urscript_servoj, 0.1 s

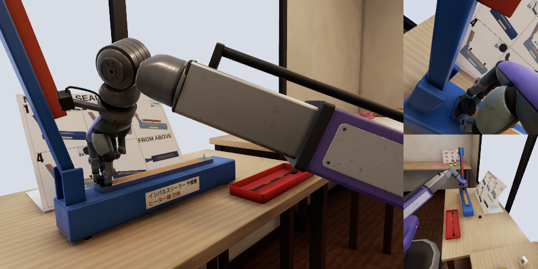R joints -41 113 163 -25 -85 40, 607 401 93, -1 0 -100, 100 -5 -1, 18, tips 13 31 122, 24 64 123, 6 64 122, -8 30 73, -17 31 65. Torso joints 346. Base. Camera 111 574 236, 75 -65 -13, -66 -75 -4
servoj([-0.7186, 1.9701, 0.163, -0.4292, -1.4878, 0.6992])
rq_move(205)
set_thumb([0.013, 0.031, 0.122])
set_index([0.024, 0.064, 0.123])
set_middle([0.006, 0.064, 0.122])
set_ring([-0.008, 0.030, 0.073])
set_little([-0.017, 0.031, 0.065])
set_torso([0.346])
set_base([0.000, 0.000, 0.0000])

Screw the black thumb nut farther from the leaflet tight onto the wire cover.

servoj([-0.7720, 1.9486, 0.198, -0.6173, -1.6958, 1.0989])
rq_move(241)
set_thumb([0.013, 0.031, 0.121])
set_index([0.024, 0.065, 0.123])
set_middle([0.006, 0.065, 0.122])
set_ring([-0.008, 0.031, 0.075])
set_little([-0.017, 0.031, 0.067])
set_base([0.000, 0.000, 0.0001])
